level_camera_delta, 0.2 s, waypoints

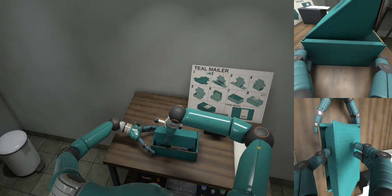R 51 857 726, -15 91 38, 23 -34 91, 52, tips 0 -37 145, 12 32 146, -12 32 146. L -6 954 761, 91 34 -23, -24 1 -97, 126, tips 0 78 144, 12 -79 144, -12 -75 146. Base. Camera 1791, -4 65 76, 100 6 0

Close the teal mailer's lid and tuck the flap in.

R498515492506500498498t500502500i500500500m500501500 L500500499500500500498t500498501i500501501m500504502 B500500500
